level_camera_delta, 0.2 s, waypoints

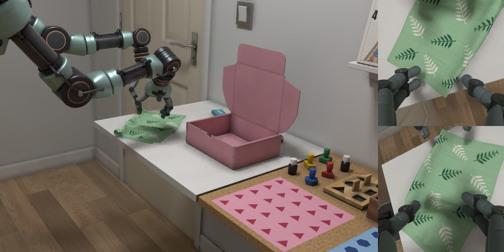R -117 491 1447, -23 87 43, 96 14 25, 67, tips 0 -42 146, 12 41 147, -12 42 147. L -143 493 1600, 16 96 -23, -97 10 -24, 66, tips 0 42 145, 12 -41 147, -12 -41 146. Base. Camera 561, 1 35 94, 100 -3 0

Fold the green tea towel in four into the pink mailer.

R538499517489476483501t500500500i500500500m500500500 L508499484499478507501t500501501i500500500m500500500 B500500500
